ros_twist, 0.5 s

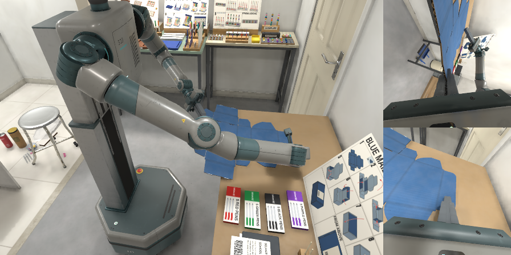R 793 -8 800, 12 75 -65, 98 0 18, 0. L 404 130 826, 56 -76 -32, 49 0 87, 3. Base. Camera 540 -838 1590, -16 75 -64, 98 18 -4

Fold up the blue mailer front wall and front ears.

right_twist: {linear: {x: -0.002, y: 0.000, z: 0.000}, angular: {x: 0.00, y: 0.00, z: 0.00}}
right_gripper: {position: 0.000}
left_twist: {linear: {x: 0.121, y: 0.000, z: 0.157}, angular: {x: 0.00, y: 1.01, z: 0.02}}
left_gripper: {position: 0.000}
cmd_vel: {linear: {x: 0.000, y: 0.000}, angular: {z: 0.000}}
